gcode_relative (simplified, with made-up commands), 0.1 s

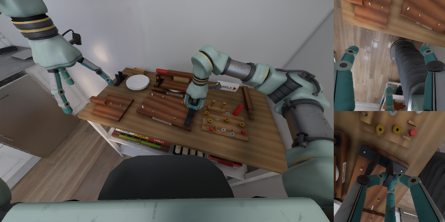R 483 -140 137, 4 -2 -100, -90 43 -4, 3, tips 0 -11 145, 5 7 143, -5 7 143. L 385 260 324, 0 0 -100, 44 -90 0, 142, tips 0 82 147, 71 -41 147, -71 -41 147. Base. Camera 104 0 553, 64 -1 -77, -1 -100 0

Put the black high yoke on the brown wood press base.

T1 G91 G1 X-0.1 Y0.8 Z-2.6 A0.0 B0.0 C0.0 S23.6
